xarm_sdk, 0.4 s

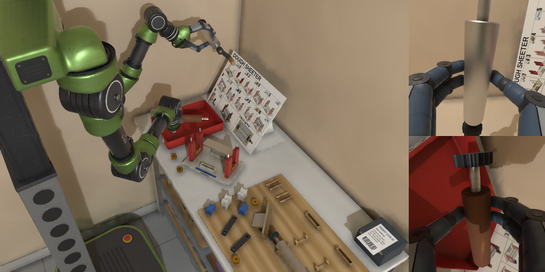R 507 175 93, 47 67 -58, 34 47 82, 29, tips 0 -22 144, 12 24 146, -12 24 146. L 658 123 480, 95 -25 -17, -17 4 -98, 29, tips 0 24 144, 12 -22 146, -12 -22 146. Base. Camera -94 -996 1223, 39 61 -69, 84 -55 0
right.set_servo_cartesian([507.0, 175.5, 92.6, 125.2, -0.4, 145.0])
right.set_gripper_position(196)
right.move_thumb(0.0, -22.3, 144.1)
right.move_index(11.5, 23.9, 146.1)
right.move_middle(-11.5, 23.8, 146.2)
left.set_servo_cartesian([657.8, 123.0, 479.6, -100.0, -0.1, -104.8])
left.set_gripper_position(194)
left.move_thumb(0.0, 23.9, 144.4)
left.move_index(11.5, -22.1, 145.9)
left.move_middle(-11.5, -21.8, 146.0)
base.move(0.0, 0.0, 0.0)

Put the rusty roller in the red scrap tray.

right.set_servo_cartesian([506.4, 174.6, 88.4, 124.9, 0.2, 145.0])
right.set_gripper_position(96)
right.move_thumb(0.0, 9.8, 127.4)
right.move_index(11.5, -4.2, 134.8)
right.move_middle(-11.5, -2.6, 135.4)
left.set_servo_cartesian([657.1, 122.6, 480.8, -99.9, 0.1, -104.8])
left.set_gripper_position(95)
left.move_thumb(0.0, -6.0, 130.7)
left.move_index(11.5, 1.6, 136.7)
left.move_middle(-11.5, 2.9, 135.3)
